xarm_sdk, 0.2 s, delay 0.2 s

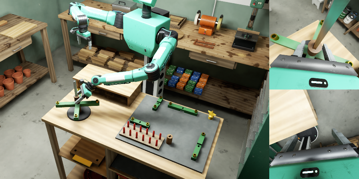R 462 -281 316, 0 0 -100, 0 -100 0, 110. L 806 -14 134, 64 -42 -64, -55 -84 1, 56. Base. Camera 1618 1148 1319, -61 -49 -62, -64 77 2
right.set_servo_cartesian([462.0, -281.3, 316.0, -179.9, 0.1, 0.0])
right.set_gripper_position(850)
left.set_servo_cartesian([805.6, -14.3, 134.2, 179.2, -50.0, -32.5])
left.set_gripper_position(433)
base.move(0.0, 0.0, 0.0)

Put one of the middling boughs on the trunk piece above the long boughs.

right.set_servo_cartesian([461.7, -281.3, 316.1, -180.0, 0.1, 0.0])
left.set_servo_cartesian([778.4, 9.2, 157.1, 179.2, -49.9, -32.0])
